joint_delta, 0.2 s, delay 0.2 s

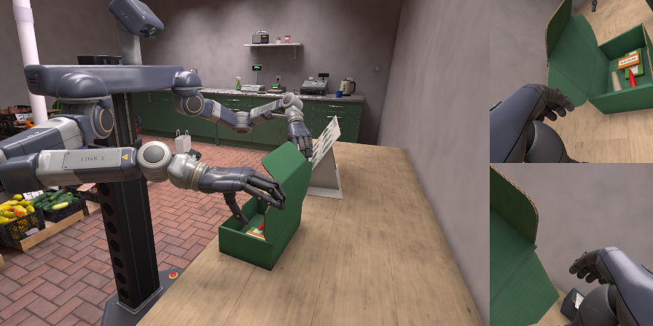R joints 66 81 -92 105 32 -25 51, 603 -195 218, 56 20 -80, 75 28 60, 78, tips 15 1 124, 21 93 125, 4 94 125, -12 94 122, -28 95 107. L joints 64 68 -64 85 99 -75 -48, 530 254 185, 16 -18 -97, -48 85 -23, 75, tips 15 -2 125, 21 -92 126, 4 -92 126, -13 -92 122, -28 -94 107. Torso joints 560. Base. Camera 807 -645 503, -45 83 -34, 88 48 1

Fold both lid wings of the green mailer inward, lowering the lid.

R511518469451534568475497t500501500i500499500m500498500r500499500l500499500 L515454498542427615591501t500500500i500500500m500500500r500500500l500500500 B500500500
